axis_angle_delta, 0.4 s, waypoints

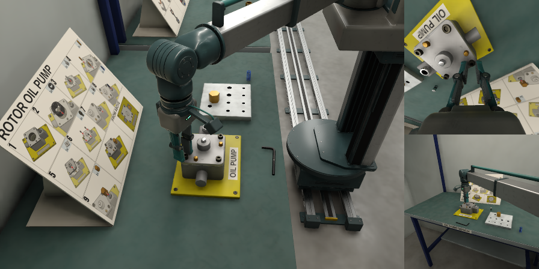R 618 802 948, -2 1 -100, 50 86 0, 17. Base. Camera 504 1326 1477, 10 -74 -67, -99 -10 -3

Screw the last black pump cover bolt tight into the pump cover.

position: 0.0 0.6 0.0; rotation: 0.02 -0.01 1.00 60.4
base: 0.0 0.0 0.0
